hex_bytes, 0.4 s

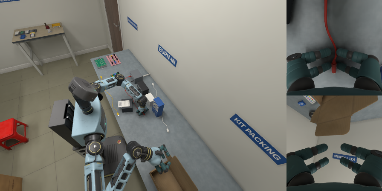R 151 753 156, 81 58 -9, 1 14 99, 25, tips 19 -20 109, 19 20 109, -19 20 109, -19 -20 109. L 13 1154 693, 0 100 1, 81 -1 59, 10, tips 19 12 108, 19 -14 108, -19 -14 108, -19 13 108. Base. Camera 1146, 2 78 63, 100 -2 0

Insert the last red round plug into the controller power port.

800800800800800800C68800800800800800800800800800800800800800800800800800800FF58007B980B80084680B8007F4806800811805800800800
